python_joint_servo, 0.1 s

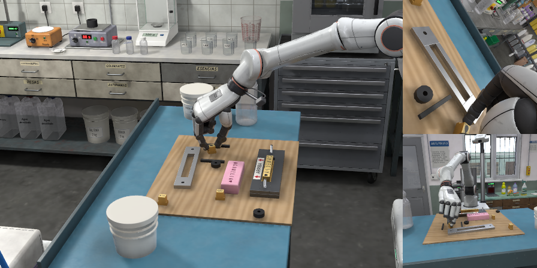R joints 19 23 92 21 40 -80, 727 -160 39, 9 -20 -98, 91 42 -1, 4, tips 21 48 177, 23 83 178, 9 62 98, -14 57 87, -30 57 78. Torso joints 436. Base. Camera 359 1329 795, 23 -87 -43, -97 -24 -4
arm.servo_j([0.334, 0.397, 1.601, 0.362, 0.697, -1.388])
arm.gripper.move(0.004)
arm.move_thumb(0.021, 0.048, 0.177)
arm.move_index(0.023, 0.083, 0.178)
arm.move_middle(0.009, 0.062, 0.098)
arm.move_ring(-0.014, 0.057, 0.087)
arm.move_little(-0.030, 0.057, 0.078)
torso.move(0.436)
base.move(0.000, 0.000, 0.000)

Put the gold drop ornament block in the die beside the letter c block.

arm.servo_j([0.335, 0.379, 1.593, 0.345, 0.716, -1.368])
arm.gripper.move(0.000)
arm.move_thumb(0.022, 0.059, 0.173)
arm.move_index(0.024, 0.072, 0.175)
arm.move_middle(0.009, 0.062, 0.094)
arm.move_ring(-0.014, 0.058, 0.083)
arm.move_little(-0.030, 0.058, 0.075)
